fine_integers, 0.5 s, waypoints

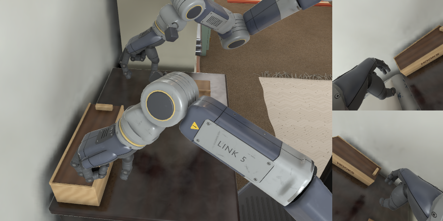R 583 -39 171, 4 0 -100, 100 0 4, 49, tips 15 15 125, 23 79 126, 6 79 125, -10 40 66, -22 39 60. L 591 306 168, 4 0 -100, -100 0 -4, 50, tips 15 -14 125, 24 -79 126, 6 -79 125, -9 -41 66, -21 -39 60. Base. Camera 443 651 626, 7 -76 -64, -100 -10 0
58302,-3861,17125,21987,22020,518,4901,1492,1504,12451,2343,7922,12563,614,7889,12547,-973,3988,6587,-2160,3881,5986,59086,30615,16840,-22008,21975,-479,4984,1491,-1442,12470,2382,-7903,12565,632,-7950,12541,-949,-4062,6583,-2104,-3920,5970,0,0,0

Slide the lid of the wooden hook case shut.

51947,-4751,19418,22009,22048,379,4996,1503,1462,12451,2339,7948,12562,611,7908,12543,-970,3978,6596,-2157,3882,6008,52070,30171,19328,-22056,22037,-413,5020,1499,-1409,12470,2378,-7916,12562,626,-7913,12536,-953,-4070,6637,-2066,-3894,5929,-4,-4,0
